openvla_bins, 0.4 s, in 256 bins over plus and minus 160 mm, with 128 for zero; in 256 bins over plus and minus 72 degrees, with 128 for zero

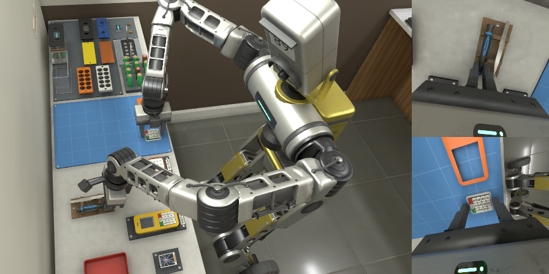R -180 -16 1248, -12 61 78, 96 -13 26, 56. L -283 193 1062, -36 63 69, -26 -78 57, 10. Base. Camera 1006, 12 -61 -78

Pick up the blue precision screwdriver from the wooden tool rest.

128 128 128 128 128 128 130 129 125 124 128 128 128 0 128 128 128
